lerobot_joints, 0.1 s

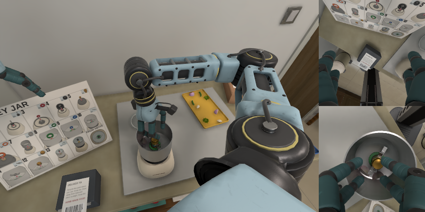R joints 75 73 -76 130 -87 102 126, 331 -272 219, -19 -7 -98, -35 94 0, 28, tips 18 -22 131, 19 22 131, -19 22 131, -19 -22 131. L joints 111 -13 -105 22 -64 101 -55, 578 0 380, 0 0 -100, 0 -100 0, 112, tips 19 66 131, 19 -66 131, -19 -66 131, -19 66 131. Torso joints 818. Base. Head -46 46. Camera 110 -60 658, 47 -50 -72, -72 -69 0
{"right_j1.pos": 75.1, "right_j2.pos": 73.3, "right_j3.pos": -76.0, "right_j4.pos": 129.7, "right_j5.pos": -86.9, "right_j6.pos": 101.7, "right_j7.pos": 126.2, "right_grip.pos": 25, "right_thumb_x.pos": 18.3, "right_thumb_y.pos": -22.0, "right_thumb_z.pos": 130.9, "right_index_x.pos": 18.6, "right_index_y.pos": 22.0, "right_index_z.pos": 131.1, "right_middle_x.pos": -18.6, "right_middle_y.pos": 21.6, "right_middle_z.pos": 131.1, "right_ring_x.pos": -18.6, "right_ring_y.pos": -21.6, "right_ring_z.pos": 131.2, "left_j1.pos": 110.6, "left_j2.pos": -12.7, "left_j3.pos": -105.1, "left_j4.pos": 22.2, "left_j5.pos": -64.4, "left_j6.pos": 101.4, "left_j7.pos": -55.2, "left_grip.pos": 100, "left_thumb_x.pos": 18.6, "left_thumb_y.pos": 66.1, "left_thumb_z.pos": 131.0, "left_index_x.pos": 18.6, "left_index_y.pos": -66.1, "left_index_z.pos": 131.0, "left_middle_x.pos": -18.6, "left_middle_y.pos": -66.1, "left_middle_z.pos": 131.0, "left_ring_x.pos": -18.6, "left_ring_y.pos": 66.1, "left_ring_z.pos": 131.0, "t1.pos": 817.6, "forward.pos": 0.0, "left.pos": 0.0, "turn_left.pos": 0.0, "pan.pos": -46.4, "tilt.pos": 46.2}

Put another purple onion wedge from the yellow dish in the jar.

{"right_j1.pos": 77.6, "right_j2.pos": 79.2, "right_j3.pos": -73.0, "right_j4.pos": 130.2, "right_j5.pos": -84.3, "right_j6.pos": 105.4, "right_j7.pos": 115.7, "right_grip.pos": 27, "right_thumb_x.pos": 18.3, "right_thumb_y.pos": -23.3, "right_thumb_z.pos": 130.8, "right_index_x.pos": 18.6, "right_index_y.pos": 23.5, "right_index_z.pos": 131.1, "right_middle_x.pos": -18.6, "right_middle_y.pos": 23.1, "right_middle_z.pos": 131.0, "right_ring_x.pos": -18.6, "right_ring_y.pos": -23.2, "right_ring_z.pos": 131.2, "left_j1.pos": 110.7, "left_j2.pos": -12.6, "left_j3.pos": -105.0, "left_j4.pos": 22.5, "left_j5.pos": -64.4, "left_j6.pos": 101.3, "left_j7.pos": -55.0, "left_grip.pos": 100, "left_thumb_x.pos": 18.6, "left_thumb_y.pos": 66.1, "left_thumb_z.pos": 131.0, "left_index_x.pos": 18.6, "left_index_y.pos": -66.1, "left_index_z.pos": 131.0, "left_middle_x.pos": -18.6, "left_middle_y.pos": -66.1, "left_middle_z.pos": 131.0, "left_ring_x.pos": -18.6, "left_ring_y.pos": 66.1, "left_ring_z.pos": 131.0, "t1.pos": 817.6, "forward.pos": 0.0, "left.pos": 0.1, "turn_left.pos": 0.0, "pan.pos": -46.4, "tilt.pos": 46.2}
